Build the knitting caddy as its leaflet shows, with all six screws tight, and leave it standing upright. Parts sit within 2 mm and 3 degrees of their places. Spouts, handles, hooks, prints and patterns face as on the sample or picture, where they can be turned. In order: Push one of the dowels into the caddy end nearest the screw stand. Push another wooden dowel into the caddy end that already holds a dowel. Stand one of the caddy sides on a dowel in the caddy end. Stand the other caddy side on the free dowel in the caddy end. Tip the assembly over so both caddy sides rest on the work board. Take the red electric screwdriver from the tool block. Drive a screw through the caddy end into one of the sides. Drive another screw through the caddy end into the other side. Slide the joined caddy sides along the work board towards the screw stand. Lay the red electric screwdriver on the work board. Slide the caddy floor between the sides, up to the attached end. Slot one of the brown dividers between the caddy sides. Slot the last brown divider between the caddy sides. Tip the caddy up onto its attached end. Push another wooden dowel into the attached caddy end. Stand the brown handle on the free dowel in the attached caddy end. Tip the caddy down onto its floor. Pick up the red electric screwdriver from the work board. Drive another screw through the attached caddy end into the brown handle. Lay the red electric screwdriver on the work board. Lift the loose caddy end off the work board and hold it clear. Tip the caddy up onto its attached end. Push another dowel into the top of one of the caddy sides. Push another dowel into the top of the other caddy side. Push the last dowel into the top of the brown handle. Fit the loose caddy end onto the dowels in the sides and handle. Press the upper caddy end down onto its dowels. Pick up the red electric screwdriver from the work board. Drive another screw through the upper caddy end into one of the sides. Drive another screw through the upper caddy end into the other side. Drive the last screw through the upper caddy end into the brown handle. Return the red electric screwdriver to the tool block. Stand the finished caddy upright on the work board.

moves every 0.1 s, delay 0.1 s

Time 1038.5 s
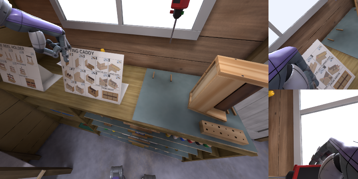C549 R534505351558574533457493590035t505519624i522567625m505571625r489575622e581489282 L439545322500600500442500418000t521456580i517453624m506457575r490459566e379530255 E501549

B517536522
B516534521
B516532520
B514528518
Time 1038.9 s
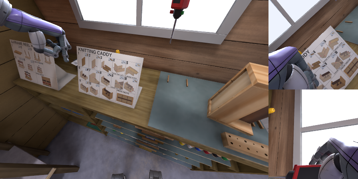C549 R534505351558574533457493590035t505519624i522567625m505571625r489575622e582488282 L440545322500600500442500418000t521456580i517453624m506457575r490459566e380530254 E501549

B512525515
B509519512
B506513508
Rt506537488m499487495 B503506504
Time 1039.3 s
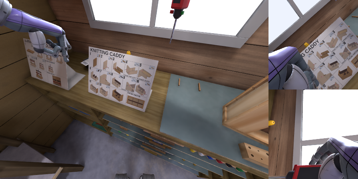C549 R534505351558574533457493590035t505519624i522567625m505571625r489575622e582488282 L440545322500600500442500418000t521456580i517453624m506457575r490459566e380530254 E501549

B502503502
B504506504
B509512509
B514519514
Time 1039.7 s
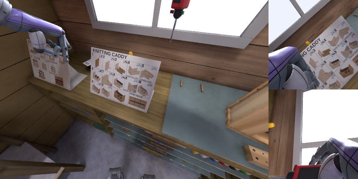C549 R534505351558575533457493590035t505519623i521567625m504571625r489575622e581489283 L439545322500600500443500418000t521456580i517453624m506457575r490459566e379530255 E501549

B519525517
B522530520
B524534523
B525535524
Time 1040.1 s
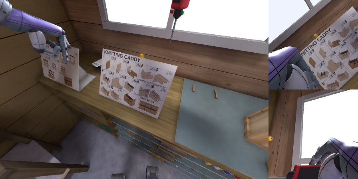C549 R534505351558575533457493590035t505519623i521567625m504571625r489575622e581489282 L439545322500600500443500418000t521456580i517453624m506457575r490459566e379530255 E501549

B525535524
B525535524
B523533523
B520529521
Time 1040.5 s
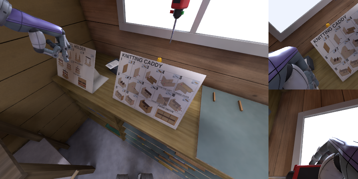C549 R534505351558574533457493590035t505519623i521567625m504571625r489575622e582488282 L439545322500600500442500418000t521456580i517453624m506457575r490459566e380530254 E501549

B517524517
B514518513
B510512509
B505506505
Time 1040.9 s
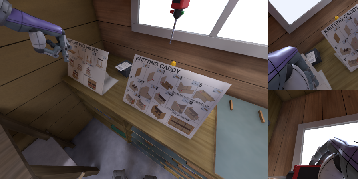C549 R534505351558574533457493590035t505519623i521567625m504571625r489575622e582488282 L440545322500600500442500418000t521456580i517453624m506457575r490459566e380530254 E501549

hold
hold
hold
hold
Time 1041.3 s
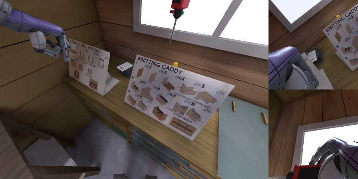C549 R534505351558574533457493590035t505519623i521567625m504571625r489575622e581489282 L439545322500600500442500418000t521456580i517453624m506457575r490459566e379530255 E501549

hold
hold
hold
R504500501500503500500
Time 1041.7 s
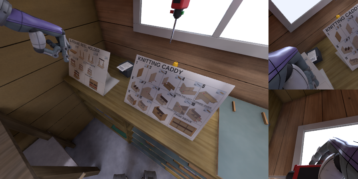C549 R534505351558574533457493590035t505519623i521567625m504571625r489575622e582489282 L439545322500600500442500418000t521456580i517453624m506457575r490459566e379530255 E501549

R508502503500506500500
R514504505501510500500
R519506506501514500500
R523507507501517500500
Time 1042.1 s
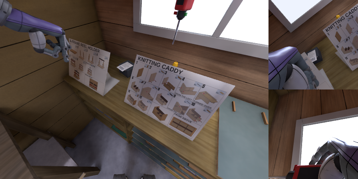C549 R540507353562574525471492595035t505519623i521567625m504571625r489575622e581489283 L439545322500600500442500418000t521456580i517453624m506457575r490459566e379530255 E501549

R524507508501518500500
R526507509501519500500
R525507508501518500500
R526507508501518499500e494501504
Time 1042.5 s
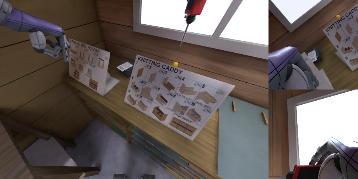C549 R550510355566575509497491600035t505519623i521567625m504571625r489575622e580491285 L439545322500600500442500418000t521456580i517453624m506457575r490459566e379530255 E501549

R526507508500519499500e493501504
R525506508501518500500i499481493m501487495e492503506
R525508509501518500500e492505507
R526508509501518500500
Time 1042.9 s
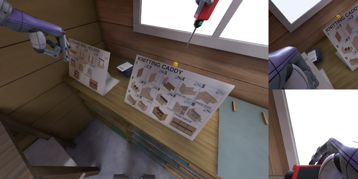C549 R562513358566574491524490596035t504519623i522567624m504571624r489574622e576492287 L439545322500600500442500418000t521456580i517453624m506457575r490459566e379530255 E501549

R527507509501518500500
R526507508501518500500
R526508508501518499500
R522514507500516499500
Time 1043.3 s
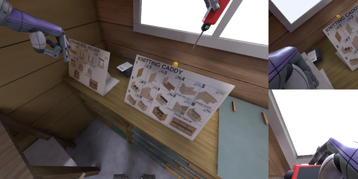C549 R573517362561575474550489586035t504519623i522567624m505571624r489574622e572496291 L439545322500600500442500418000t521456580i517453624m506457575r490459566e379530255 E501549

R517522506500512500500
R511534504501507500500
R506545502501504499500e510519505
R502551500e511519504
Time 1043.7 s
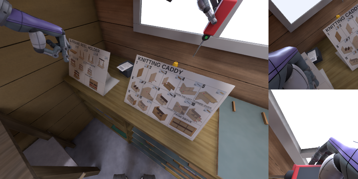C549 R578531363557575467561488579035t504519623i522567624m505571624r489574622e573503295 L439545322500600500442500418000t521456580i517453624m506457575r490459566e379530255 E501549

R500553500e511521503
R499551500
R500545500
R500539500t509537489r499495499
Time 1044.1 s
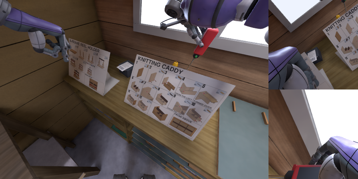C549 R578553363558575467561488579035t504519623i522567624m505571624r489574622e576512296 L439545322500600500442500418000t521456580i517453624m506457575r490459566e379530255 E501549

R499530500
R499520500
R500512499
R500506499
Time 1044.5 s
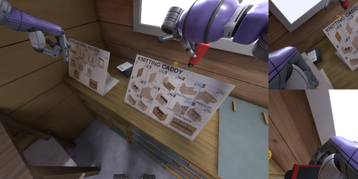C549 R578563363558575467561488579035t505519623i522567624m505571624r488574621e577518297 L439545322500600500442500418000t521456580i517453624m506457575r490459566e380530255 E501549

hold
hold
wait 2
R500498500
R499498500
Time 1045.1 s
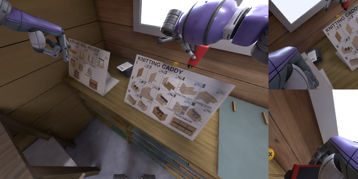C549 R578563363558575467561488579035t505519624i522567624m505571624r488574621e577518297 L439545322500600500442500418000t521456580i517453624m506457575r490459566e379530255 E501549

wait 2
R500499500
hold
R500501500499500500500
R500504500
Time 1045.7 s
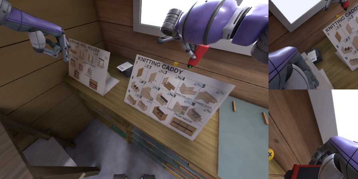C549 R578563363558575466561489579035t505519624i522567624m505571624r488574621e577518298 L439545322500600500442500418000t521456580i517453624m506457575r490459566e379530255 E501549

R500509501498500498500
R500513501497499497500e493505504
R499514501497499497500e493504503
R499511501498500497500
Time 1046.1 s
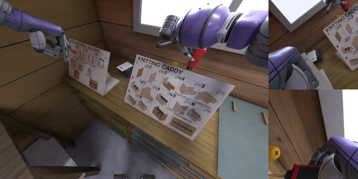C549 R578568363560571465560489580035t505519624i522567624m505571624r488574621e575520299 L439545323500600500442500418000t521456580i517453624m506457575r490459566e379530255 E501549

R500508500498500498500
hold
hold
hold
R499500500
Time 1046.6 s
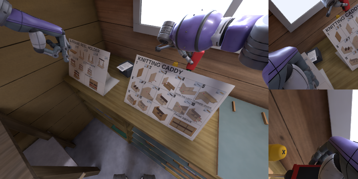C549 R578570363561570463559490580035t505519624i522567624m505571624r488574621e574521299 L439545322500600500442500418000t521456580i517453624m506457575r490459566e379530255 E501549

R499502500501499500500
R499505500
R500507500
R501510500500499500500
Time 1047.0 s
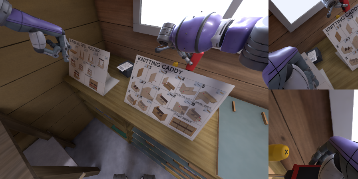C549 R578572363562570464559489580035t505519624i522567624m505571624r488574621e574522299 L439545322500600500442500418000t521456580i517453624m506457575r490459566e379530255 E501549

R501512499501499501500
R501513499501499501500
R501514499500499501500
R501516499500499501500
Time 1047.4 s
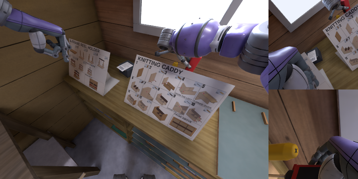C549 R579578363561571466557489581035t505519624i522567624m505571624r488574621e576525299 L439545322500600500442500418000t521456580i517453624m506457575r490459566e379530255 E501549

R501517500500499502500
R501516500i498480492r500495499
R501513499501500501500
R501510499
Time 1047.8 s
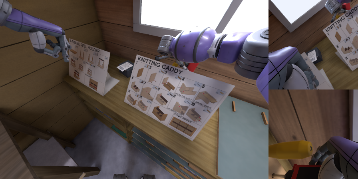C549 R579585363560573467557490582035t505519623i521567624m504571624r488574621e577529299 L439545322500600500442500418000t521456580i517453624m506457575r490459566e379530255 E501549

R501507499
R501504500500500501500
hold
hold
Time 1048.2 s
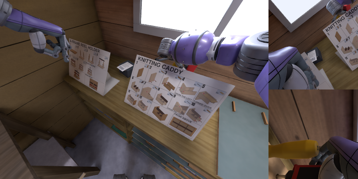C549 R579587363560573467557490582035t504519623i521567624m504570624r488574621e577530299 L439545322500600500442500418000t521456580i517453624m506457575r490459566e380530255 E501549

hold
R501502499t504520496i499490497m500494498r500498500
Rt499500500i500499500m500499500r500499500
Rt500499500i500501500m500501500r500501500
R501502499t500499500i500502500m500502500r500502500
Rt501499500i500502500m500502500r500503500
Rt501498500i500503500m500503500r500503500
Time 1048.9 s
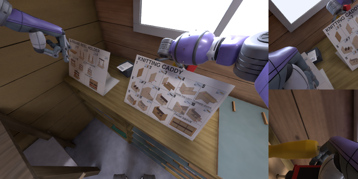C549 R579587363560573467557490582040t504516623i521569624m504572624r488575621e577530299 L439545322500600500442500418000t521456580i517453624m506457575r490459566e380530255 E501549

Rt505493500i500510501m500509501r500508500
Rt507491500i500514501m500513501r500512500
Rt508493501i500512501m500510501r500509500
Rt506497501r500503500
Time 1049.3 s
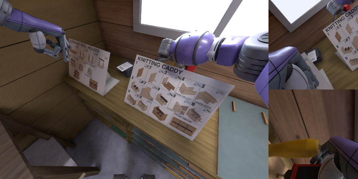C549 R580588363560573467557490581058t509509624i521581625m504583625r488585621e577530299 L439545322500600500442500418000t521456580i517453624m506457575r490459566e379530255 E501549

Rt504500501m500501500
Ri500501500
hold
R500501500t501501500r499500500
hold
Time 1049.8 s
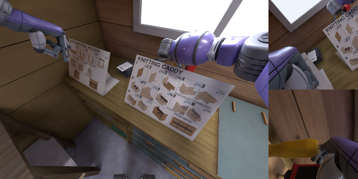C549 R580588363560573467557490581062t514508625i521585626m504585625r488586621e577530299 L439545322500600500442500418000t521456580i517453624m506457575r490459566e380530255 E501549

R500501500
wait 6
R500497500
R500492500
R500484500e501488499
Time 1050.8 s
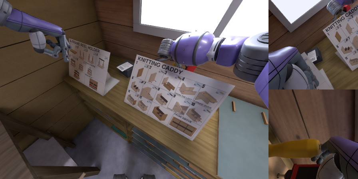C549 R579587363560573467557490582061t515508625i521585625m504585625r487586621e577529299 L439545322500600500442500418000t521456580i517453624m506457575r490459566e379530255 E501549

R501477500
R501467500
R500460499
R500456498500498501500
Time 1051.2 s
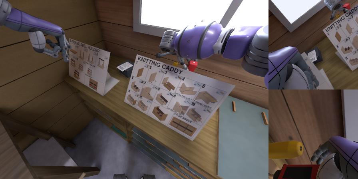C549 R580575363560573467557490582061t515508625i521585625m504585625r487586621e579522298 L439545322500600500442500418000t521456580i517453624m506457575r490459566e379530255 E501549

R499458495499496502500e509474491
R498466490499493504500
R496477485499489507500
R495487482499487509500
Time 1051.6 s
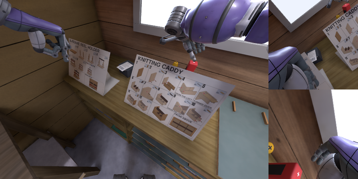C549 R579559360559576472551493586061t515508625i521585625m504585625r487586621e586513292 L439545322500600500442500418000t521456580i517453624m506457575r490459566e380530255 E501549

R494491480499485510500
R493493480498485511500
R493492480498485511500
R494492480498485511500
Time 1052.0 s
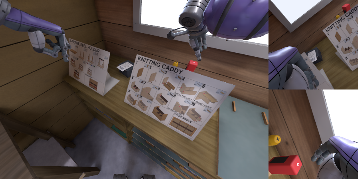C549 R576555352552584482531501595061t515508625i521585625m504585625r487586621e599511282 L439545322500600500442500418000t521456580i517453624m506457575r490459566e379530255 E501549

R494493480499485510500
R494492480499485510500
R494492480498485511500
R494493480498485511500e521504474
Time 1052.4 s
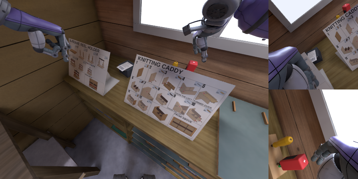C549 R573552344542591492508505600061t515508625i521585625m504585625r487586621e609513272 L439545322500600500442500418000t521456580i517453624m506457575r490459566e380530255 E501549

R494493480499485511500e519504474
R494493480499485510500e517505475
R494493481498484510500
R495493481498484511500
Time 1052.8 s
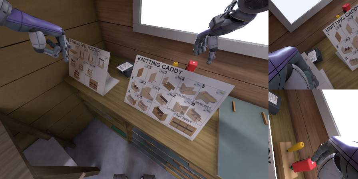C549 R570550335528596498483507598061t515508625i521585625m504585625r487586621e617516262 L439545322500600500442500418000t521456580i517453624m506457575r490459566e379530255 E501549

R495493481498485511500
R495493480498485511500
R494493481498485510500
R494493482499485510500
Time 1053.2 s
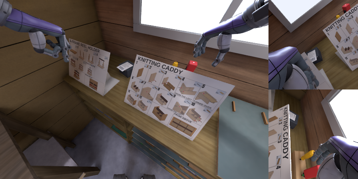C549 R567547327513599501460505592061t515508625i521585625m504585625r487586621e621520253 L439545322500600500442500418000t521456580i517453624m506457575r490459566e379530255 E501549

R495495484499487509500
R497496488499490507500
R498497492499493505500
hold
